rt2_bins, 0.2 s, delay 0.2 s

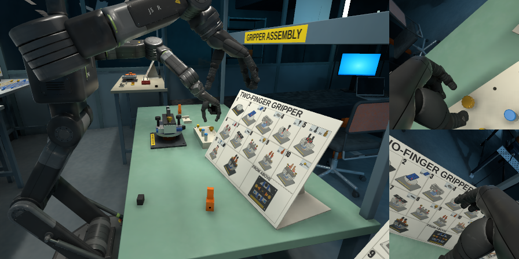R 511 -420 328, 0 0 -100, 100 0 0, 96, tips 15 -12 123, 21 106 124, 4 106 125, -13 107 122, -28 104 102. L 582 -4 93, -1 0 -100, -100 5 1, 23, tips 15 -20 125, 15 -74 125, 6 -43 74, -10 -40 66, -21 -39 59. Base. Camera 296 -995 429, 19 92 -35, 98 -20 0

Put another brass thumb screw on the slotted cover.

0 128 128 128 128 128 128 0 128 128 128 128 128 128 128 128 128 128 128 128 128 128 128 128 128 128 128 128 128 193 128 128 128 128 128 128 128 128 128 128 128 128 128 128 128 128 128 128
